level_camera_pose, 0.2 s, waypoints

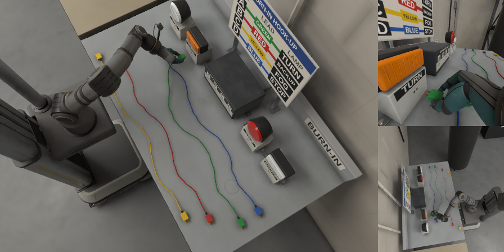R -43 1207 723, 59 74 33, 49 0 -87, 9, tips 13 25 104, 13 55 105, 6 37 52. Base. Camera 1255, 0 95 32, 100 0 0
R489802431559574533549500413009t500500500i500500500m500500500 B500500500

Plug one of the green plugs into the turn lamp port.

R494801434558576531548499412000t501507498i501493498m500500501 B501500500
